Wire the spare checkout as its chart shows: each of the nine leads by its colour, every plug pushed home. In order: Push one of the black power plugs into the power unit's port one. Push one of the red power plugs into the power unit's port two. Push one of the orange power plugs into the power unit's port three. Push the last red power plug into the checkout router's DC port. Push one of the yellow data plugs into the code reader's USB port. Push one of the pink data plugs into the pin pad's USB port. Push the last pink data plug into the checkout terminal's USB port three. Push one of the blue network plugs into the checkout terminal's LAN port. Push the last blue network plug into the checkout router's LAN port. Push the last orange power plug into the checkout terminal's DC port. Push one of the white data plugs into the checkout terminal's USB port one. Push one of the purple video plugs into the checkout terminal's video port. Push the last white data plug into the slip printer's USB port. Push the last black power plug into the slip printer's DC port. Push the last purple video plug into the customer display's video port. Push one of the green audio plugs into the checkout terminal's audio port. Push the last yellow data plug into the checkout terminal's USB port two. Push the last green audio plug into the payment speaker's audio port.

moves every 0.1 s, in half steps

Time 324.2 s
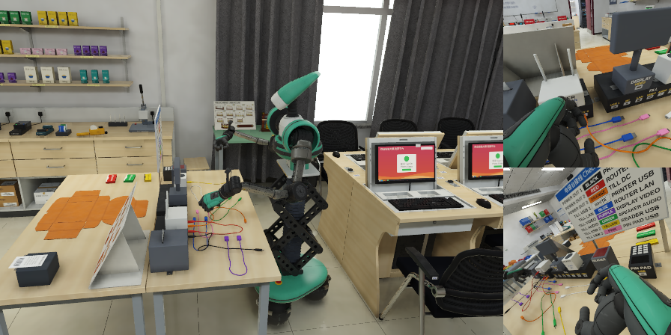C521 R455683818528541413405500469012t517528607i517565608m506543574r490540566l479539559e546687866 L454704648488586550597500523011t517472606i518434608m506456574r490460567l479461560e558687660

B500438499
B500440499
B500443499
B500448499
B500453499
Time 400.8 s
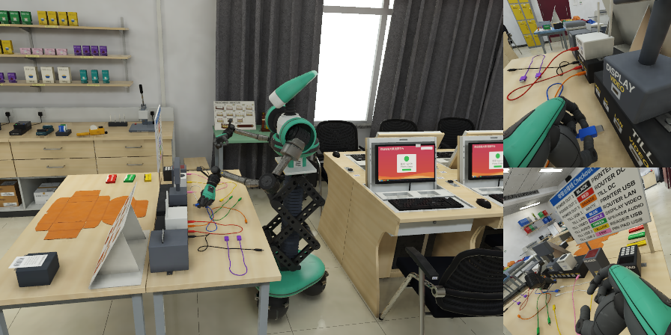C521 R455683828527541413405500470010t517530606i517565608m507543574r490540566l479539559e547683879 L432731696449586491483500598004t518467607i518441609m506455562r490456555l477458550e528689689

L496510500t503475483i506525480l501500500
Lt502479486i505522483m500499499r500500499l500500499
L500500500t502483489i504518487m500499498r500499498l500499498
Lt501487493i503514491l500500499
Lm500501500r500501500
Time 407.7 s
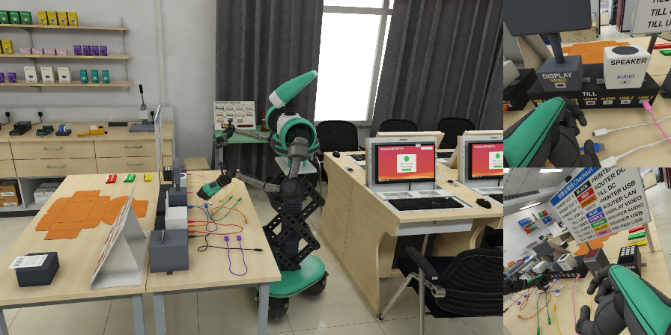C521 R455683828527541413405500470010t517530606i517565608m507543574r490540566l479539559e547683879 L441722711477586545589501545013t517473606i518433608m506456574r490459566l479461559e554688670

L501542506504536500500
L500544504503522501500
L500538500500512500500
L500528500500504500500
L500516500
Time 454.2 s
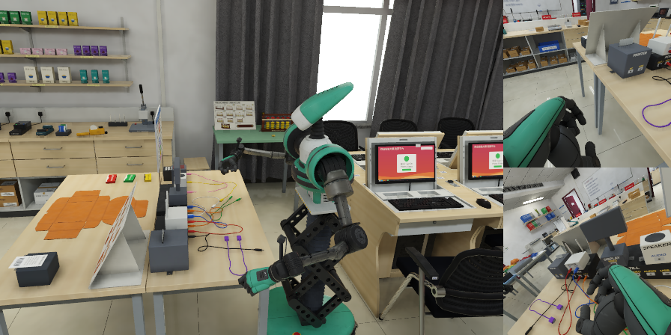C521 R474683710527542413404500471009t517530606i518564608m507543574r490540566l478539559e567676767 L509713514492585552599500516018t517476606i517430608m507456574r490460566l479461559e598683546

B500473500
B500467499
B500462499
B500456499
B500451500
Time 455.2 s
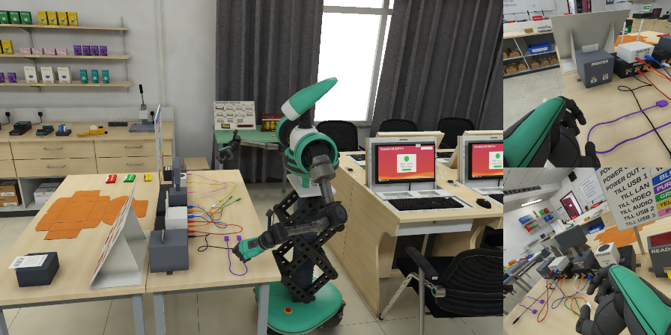C521 R467684755527541413404500471009t517530606i518564608m507543574r490540566l478539559e560676814 L501712559492585551599500515018t517476606i517430608m507456574r490460566l479461559e590683594

B500436499
B500436500
B500438500
B500440499
B500443499
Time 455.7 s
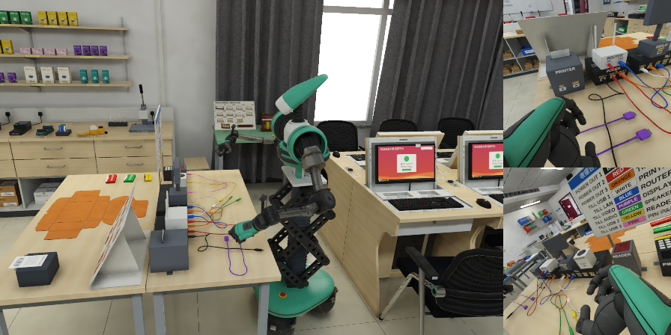C521 R462684791526541413404500471009t517530606i518564608m507543574r490540566l478539559e555676846 L495712595492586551599500515018t517476606i517430608m507456574r490460566l479461559e585683626

B500446499
B500451499
B500455499
B500461500
B500467500
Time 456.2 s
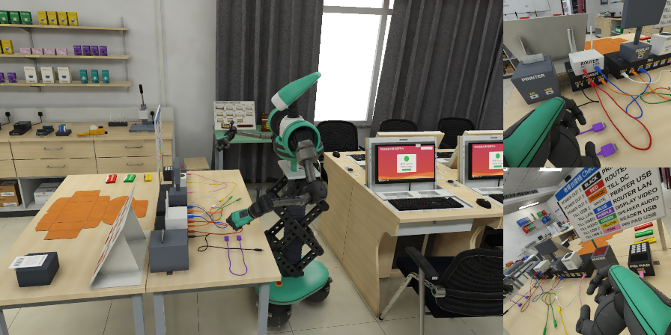C521 R458684816526541413404500471009t517530606i518564608m507543574r490540566l478539559e551676871 L491712619493586551599500515018t517476606i517430608m507456574r490460566l479461559e581683650

B500474500
B500480500
B500487500
hold
hold
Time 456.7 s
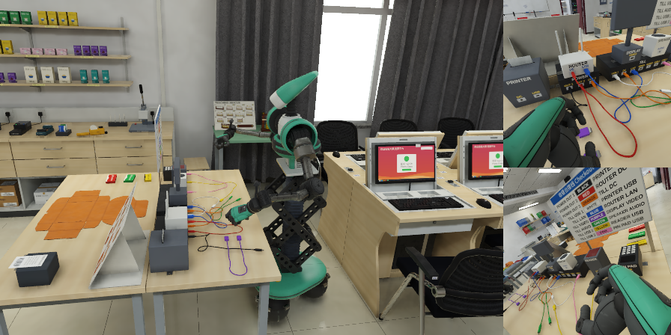C521 R456684825526541413404500471009t517530606i518564608m507543574r490540566l478539559e550676880 L489712629493586551599500515018t517476606i517430608m507456574r490460566l479461559e579683659

hold
hold
hold
hold
L501508502
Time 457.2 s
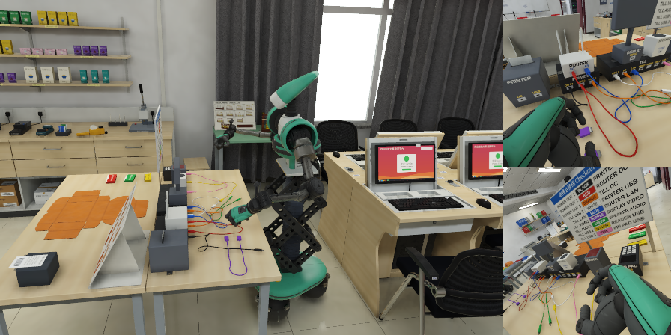C521 R456684825526541413404500471009t517530606i518564608m507543574r490540566l478539559e550676880 L489712628493586551599500515018t517476606i517430608m507456574r490460566l479461559e579683659

L504520500500498500500
L507536501
L508546503500498500500
L507558505
L506564504498498501500
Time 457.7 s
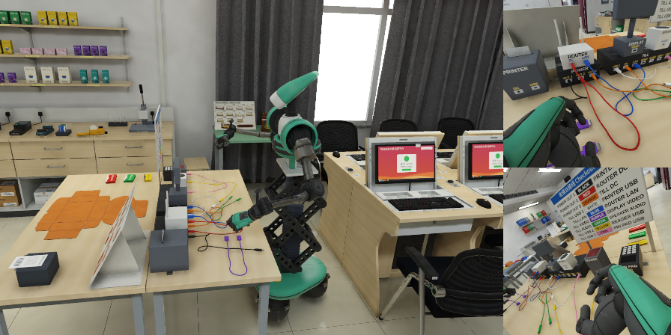C521 R457684825526541413404500471009t517530606i518564608m507543574r490540566l478539559e550676880 L491722628492585551599500516018t517476606i517430608m507456574r490460566l479461559e580686662

L504560503
L503548501
L502532499
L500518500
L500508500
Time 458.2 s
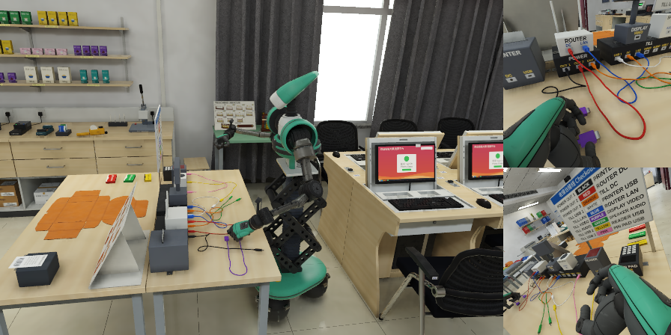C521 R456684825526541413404500471009t517530606i518564608m507543574r490540566l478539559e550676880 L491733629491586551599500517018t517476606i517430608m507456574r490460566l479461559e579688664

hold
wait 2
L500502500
L502506499
L504510498
L504510498500502500500
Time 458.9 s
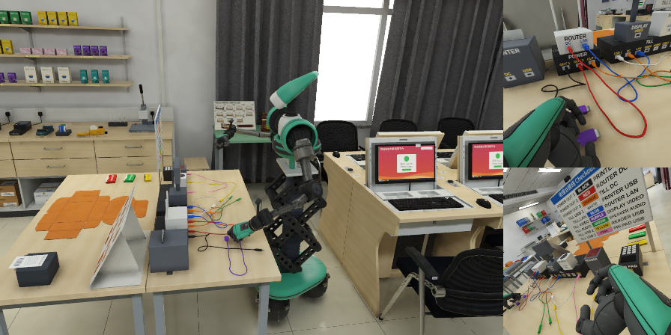C521 R456684825526541413404500471009t517530606i518564608m507543574r490540566l478539559e550676880 L492734629491586551599500517018t517476606i517430608m507456574r490460566l479461559e579688665

L502510499
L499510498
L500508500
L500508500
L500506500
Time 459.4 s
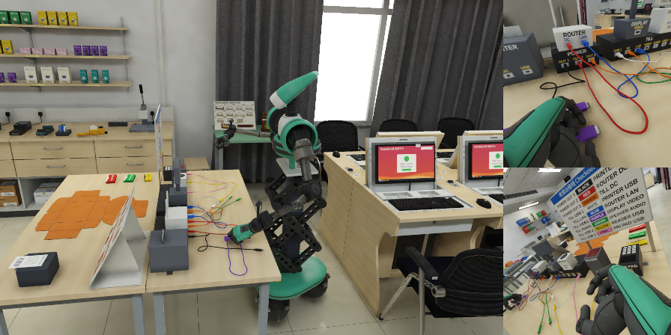C521 R456684825526541413404500471009t517530606i518564608m507543574r490540566l478539559e550676880 L492737628492586551599500516018t517476606i517430608m507456574r490460566l479461559e578688665

L500506500
L500506500
L500508500
L500506500
L500498500i500499500
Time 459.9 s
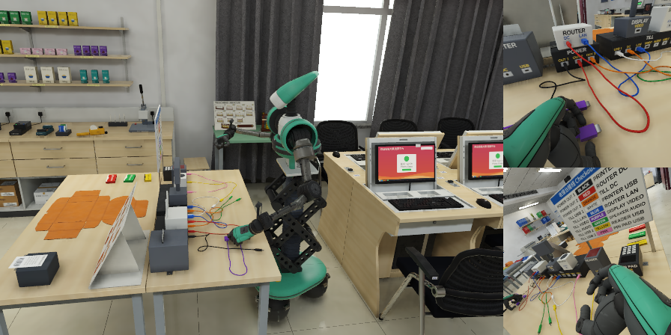C521 R457684825526541413404500471009t517530606i518564608m507543574r490540566l478539559e550676880 L492739628492586550599500516018t517477606i517431607m507456574r490460566l479461559e577689665

hold
hold
hold
hold
hold
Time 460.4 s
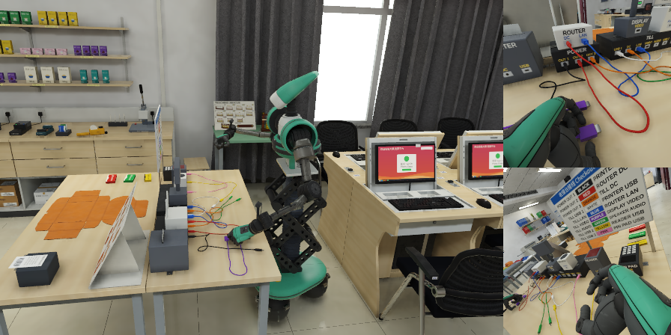C521 R457684825526541413404500471009t517530606i518564608m507543574r490540566l478539559e550676880 L492738628492586551599500516018t517477606i517430608m507456574r490460566l479461559e577689665

L500500500
Lt500496500i500504500
Lt500495500i500505500
hold
Li500505500
Lt500498500i500505500
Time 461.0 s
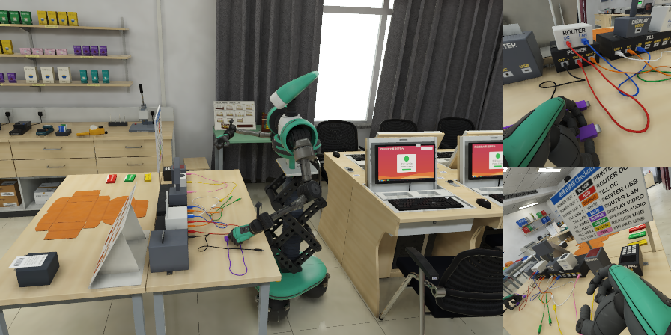C521 R456684825526541413404500471009t517530606i518564608m507543574r490540566l478539559e550676880 L492738628492586551599500516011t517472606i517435608m507456574r490460566l479461559e577689665

Li500505500
Li500501500
Lt501489495i502511494m500500498r500500498l500499499
Lt503479489i505520487m500500497r500500497l501500497
Lt504474484i506525481m500500497
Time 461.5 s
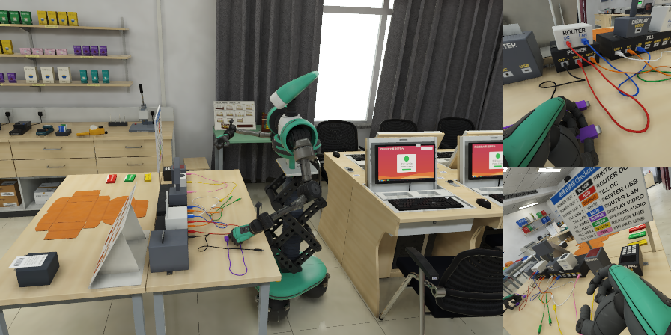C521 R456684825526541413404500471009t517530606i518564608m507543574r490540566l478539559e550676880 L492738628492586551599500516008t518470606i518438608m507456573r490460564l479461558e577689665

Lt503474484m500500497r500500497l501500497
Lt502472482i506527480m500500497r500500497
L500500500t502472482m500500497r500500497l500500498
Lm500500497r500500497l500500498
hold
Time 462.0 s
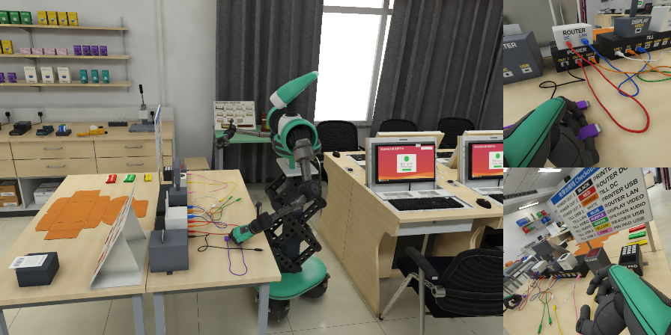C521 R457684825526541413404500471009t517530606i518564608m507543574r490540566l478539559e550676880 L492738628492586551599500516007t519469607i518438608m507456568r490460561l479461555e577689665

Lm500500497r500499497l500499498
L500498500
L501494502m500500497l500499498
L504488498i506528479m500499498r499499499
L511480495500502500500
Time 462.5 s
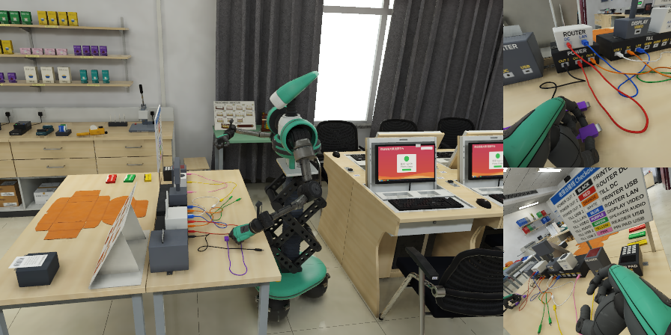C521 R456684825526541413404500471009t517530606i518564608m507543574r490540566l478539559e550676880 L492737628492586551599500516007t519469607i518438608m507455564r490459557l479460552e578688665

L523476489500506500500
L542478482500510500500m500500499r500499499l500499499
L558484474502514499500
L574490464502518499500
L584494462501522502500
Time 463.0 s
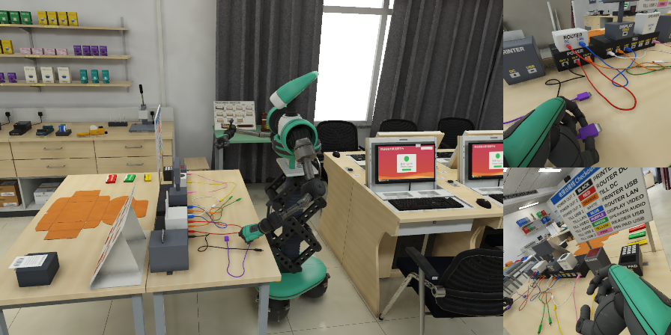C521 R456684825526541413404500471009t517530606i518564608m507543574r490540566l478539559e550676880 L507733622498586551600500504007t519469607i518438608m507455563r490458556l478459551e581685661

L587496460501524502500
L587496460502522499500
L585490461501520497500
L581480465499516498500
L572464474
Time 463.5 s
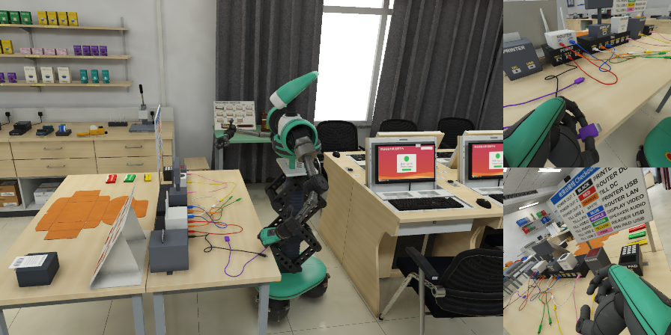C521 R456684825526541413404500472009t517530606i518564608m507543574r490540566l478539559e550676880 L529730612506586551599500487007t519469607i518438608m507455563r490458556l478459551e583677655

L562452481
L548446488502498499500
L534450492502494499500
L522462496502494499500
L514476497500496500500
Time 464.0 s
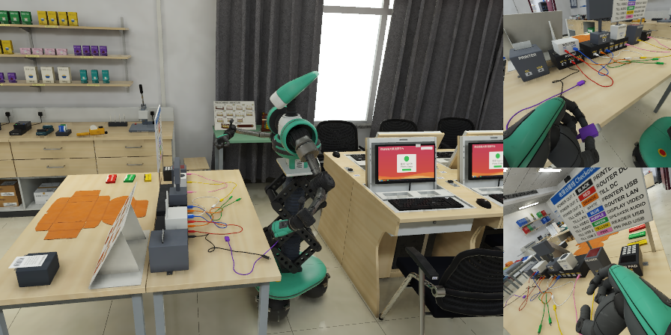C521 R457684825526541413404500471009t517530606i518564608m507543574r490540566l478539559e550676880 L538719609505586551600500490007t519469607i518438608m507455563r490458556l478459551e590674655

L506488499
hold
hold
Lt500473481r500499499
hold
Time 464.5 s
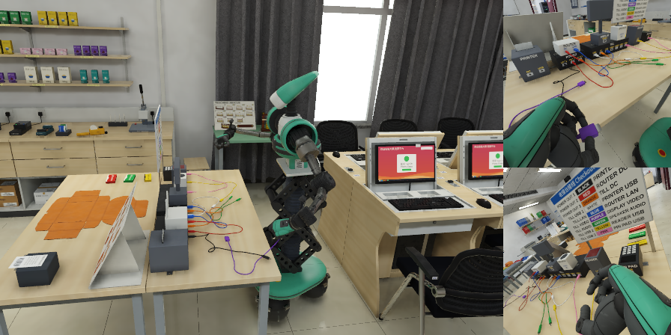C521 R456684825526541413404500471009t517530606i518564608m507543574r490540566l478539559e550676880 L539717609504586551600500491007t519469607i518438608m507455563r490458556l478459551e591674655

hold
hold
hold
hold
L493490503504498498500
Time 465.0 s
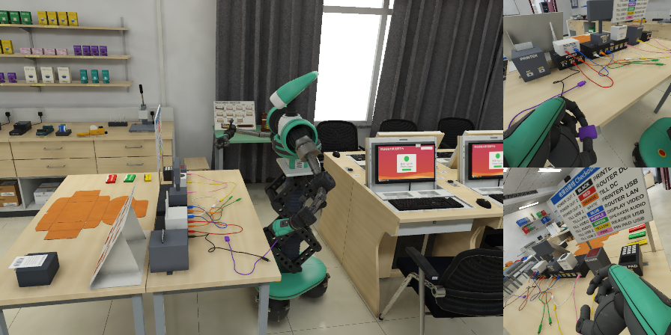C521 R456684825526541413404500471009t517530606i518564608m507543574r490540566l478539559e550676880 L539717609504586552600500491007t516468607i518437609m507455563r490457555l478459551e591674655

L484476508506494499500
L469456515511490499500
L459440520517486498500t504474482i506529477
L443420525522482500500e497500499
L434406530527478500500e495500498
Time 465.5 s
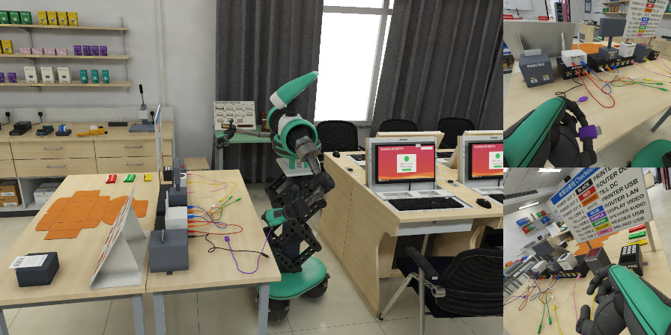C521 R456684825526541413404500471009t517530606i518564608m507543574r490540566l478539559e550676880 L528702614498577563600500503007t516468607i518437609m507455563r490457555l478459551e591674655

L430400534530476501500e491504500
L428398535530476503500e487508502
L429396537529476506500e487510502
L432394539528476507500e490510503
L439394543529476508500e492510506
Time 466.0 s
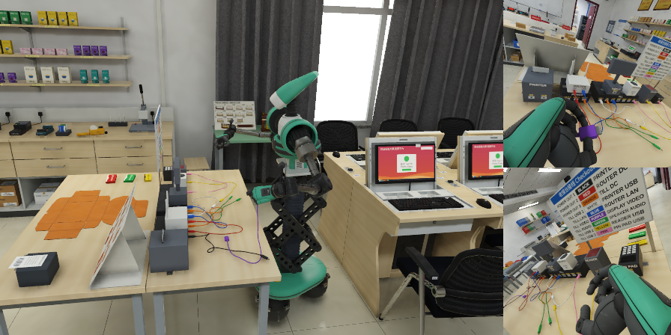C521 R456684825526541413404500471009t517530606i518564608m507543574r490540566l478539559e550677880 L509674625481559579597500524007t516468607i518437609m507455563r490457555l478459551e588675655

L444394549527476509500
L448392554527478509500
L452392557524480508500
L452392557525478510500
L453392558523478511500
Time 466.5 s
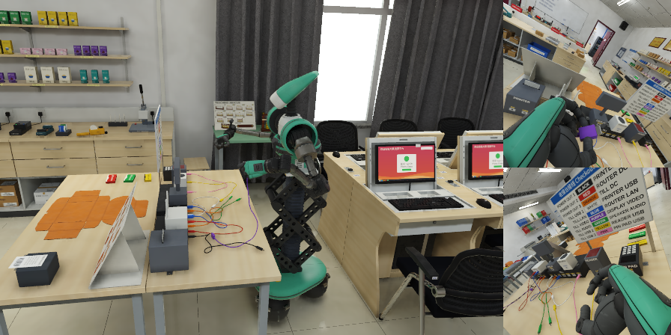C521 R456684825526541413404500471009t517530606i518564608m507543574r490540566l478539559e550676880 L496645639461538584591500542007t516468607i518437609m507455563r490457555l478459551e586678657

L455394558523480511500e493496495
L457396554521480512500t505474483i506529477e494490487
L461410548520482513500e492488488
L468426540516484510500
L478446528512490507500
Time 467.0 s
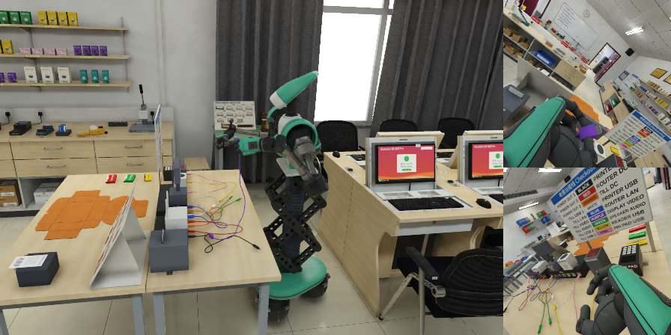C521 R456684825526541413404500471009t517530606i518564608m507543574r490540566l478539559e550676880 L485621652446520581583500556007t517468607i518437609m507455563r490457555l478459551e583675654

L486466518509494505500
L493484508504496503500
hold
L500500500
hold
hold
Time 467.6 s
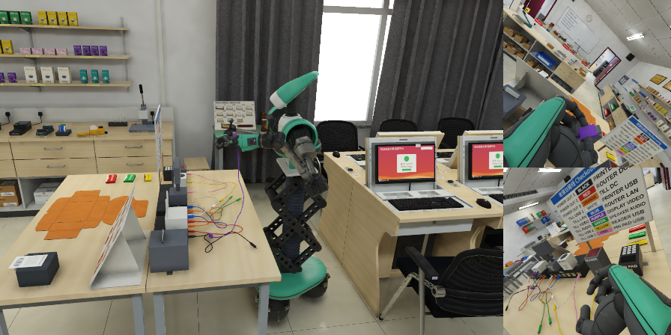C521 R456684825526541413404500471009t517530606i518564608m507543574r490540566l478539559e550676880 L484618654444517581582500557007t517468607i518437609m507455563r490457555l478459551e583674653

L503492496503500501500
L505484496504500503500
L510470493507498505500
L514456489511498508500
L519442484514498511500
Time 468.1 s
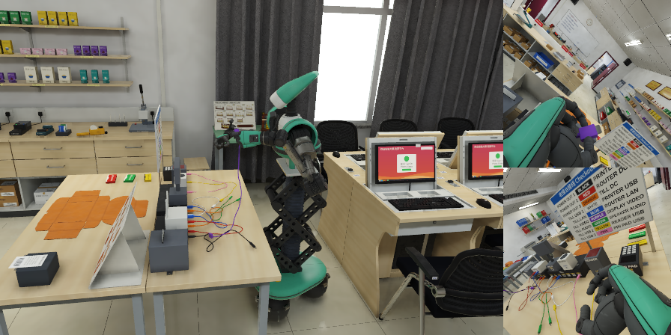C521 R456684825526541413404500471009t517530606i518564608m507543574r490540566l478539559e550676880 L486610652442510581581500558007t517468607i518437609m507455563r490457555l478459551e582673652

L522432481515498513500
L524426482517498512500
L525424479518498514500
L525424479518498514500e495478485
L525424479518496514500
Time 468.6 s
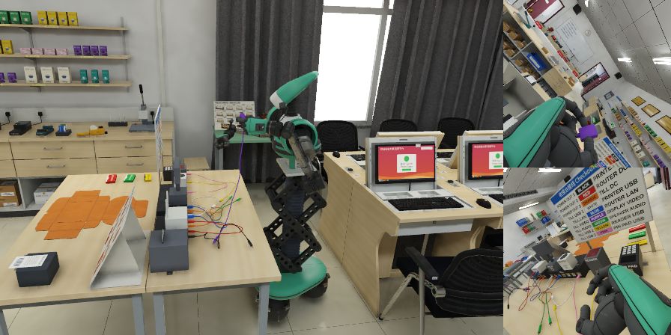C521 R456684825526541413404500472009t517530606i518564608m507543574r490540566l478539559e550676880 L492590646441491580580500560007t517468607i518437609m507455563r490457555l478459551e579669649

L524426482518496514500
L524426482518496514500
L521436483514498511500
L516448488512498510500
L511464490508498507500
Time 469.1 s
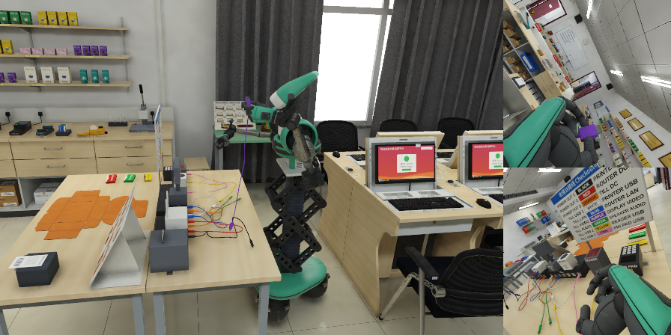C521 R457684825526541413404500471009t517530606i518564608m507543574r490540566l478539559e550676880 L498574642441475576579500561007t517468607i518437609m507455563r490457555l478459551e577663645

L508476494506500504500
L505488496504500503500
hold
hold
hold
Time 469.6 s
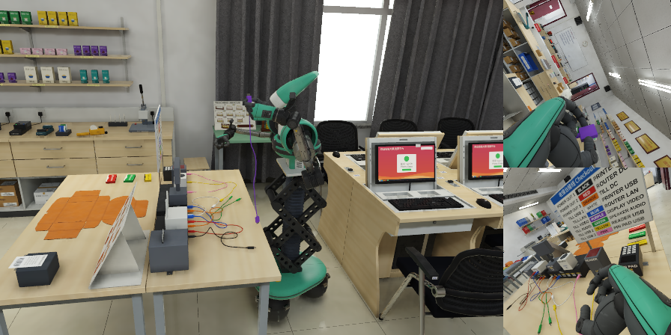C521 R456684825526541413404500471009t517530606i518564608m507543574r490540566l478539559e550676880 L499571641441472576579500561007t517468607i518437609m507455563r490457555l478459551e576662645

hold
hold
hold
hold
hold
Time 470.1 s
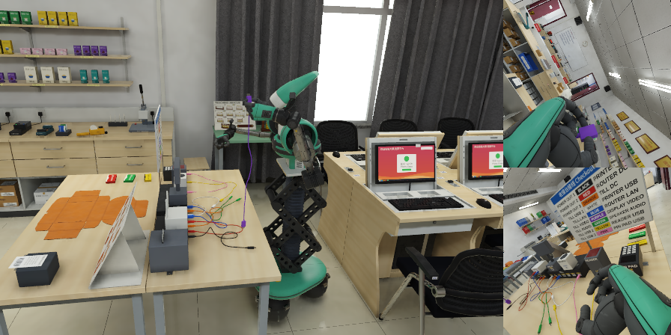C521 R456684825526541413404500471009t517530606i518564608m507543574r490540566l478539559e550676880 L499571641441472576579500561007t517468607i518437609m507455563r490457555l478459551e576662645

hold
hold
hold
hold
hold
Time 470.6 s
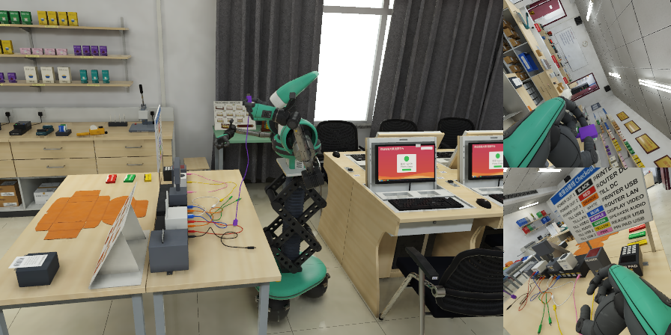C521 R456684825526541413404500471009t517530606i518564608m507543574r490540566l478539559e550676880 L499571641441472576579500561007t517468607i518437609m507455563r490457555l478459551e576662645

hold
hold
hold
hold
hold
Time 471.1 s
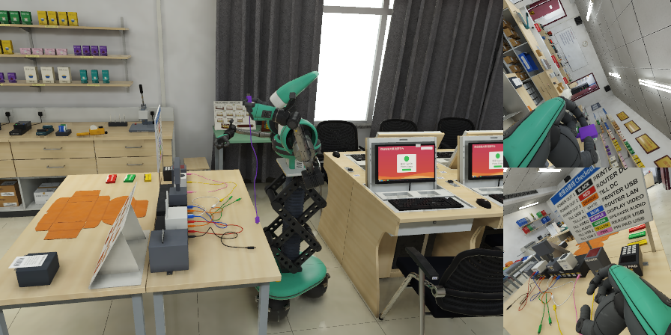C521 R456684825526541413404500471009t517530606i518564608m507543574r490540566l478539559e550676880 L499571641441472576579500561007t517468607i518437609m507455563r490457555l478459551e576662645

hold
hold
hold
hold
hold
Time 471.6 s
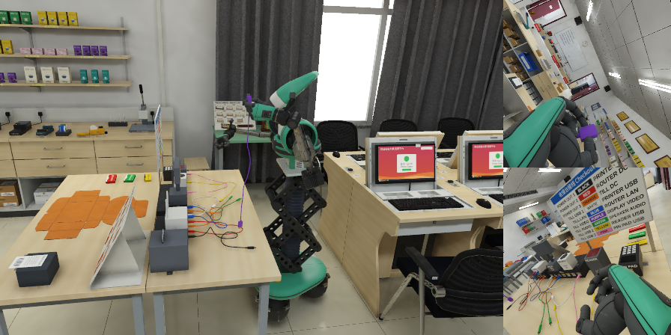C521 R456684825526541413404500471009t517530606i518564608m507543574r490540566l478539559e550676880 L499571641441472576579500561007t517468607i518437609m507455563r490457555l478459551e576662645

hold
hold
hold
hold
hold
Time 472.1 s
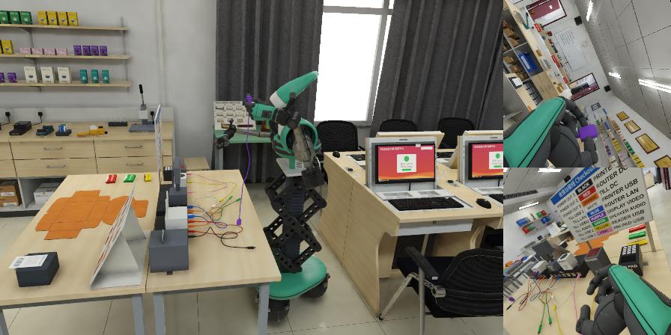C521 R456684825526541413404500471009t517530606i518564608m507543574r490540566l478539559e550676880 L499571641441472576579500561007t517468607i518437609m507455563r490457555l478459551e576662645

hold
hold
hold
hold
hold
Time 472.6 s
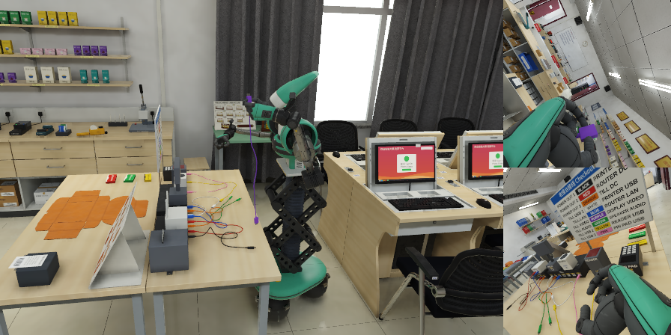C521 R456684825526541413404500471009t517530606i518564608m507543574r490540566l478539559e550676880 L499571641441472576579500561007t517468607i518437609m507455563r490457555l478459551e576662645

hold
hold
hold
hold
Lt504474483i507529476
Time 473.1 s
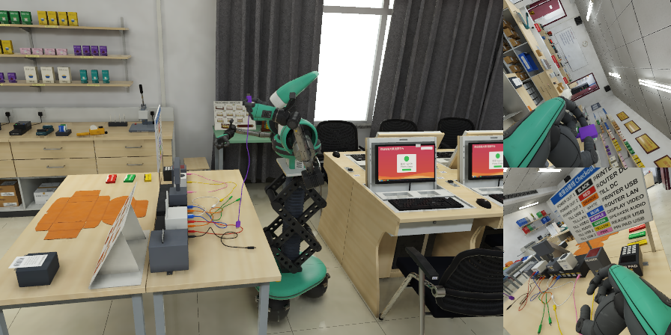C521 R456684825526541413404500471009t517530606i518564608m507543574r490540566l478539559e550676880 L499571641441472576579500561007t517468607i518437609m507455563r490457555l478459551e576662645

hold
hold
hold
hold
hold
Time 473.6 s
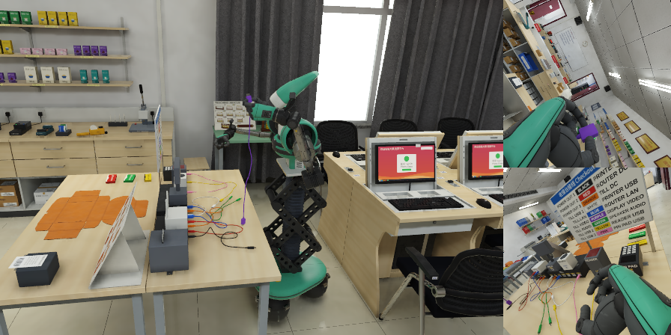C521 R456684825526541413404500471009t517530606i518564608m507543574r490540566l478539559e550676880 L499571641441472576579500561007t519469607i518438609m507455563r490457555l478459551e576662645

hold
hold
hold
hold
hold
